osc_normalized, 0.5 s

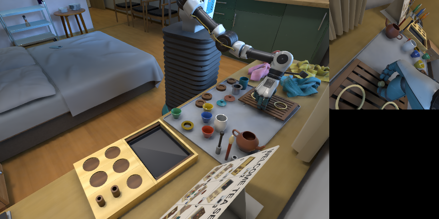R 621 -324 40, 2 15 -99, -15 -98 -15, 23, tips 15 27 125, 24 65 125, 6 66 125, -10 40 66, -21 39 60. Base. Camera 735 -1187 631, -52 57 -63, 76 65 -4

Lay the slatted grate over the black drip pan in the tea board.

[0.000, 0.000, 0.000, 0.000, 0.000, 0.000, 0.76, -0.001, 0.021, -0.003, -0.005, -0.067, -0.003, 0.000, -0.062, -0.001, 0.000, 0.000, 0.000, 0.000, 0.000, 0.000, 0.000, 0.000, 0.000]
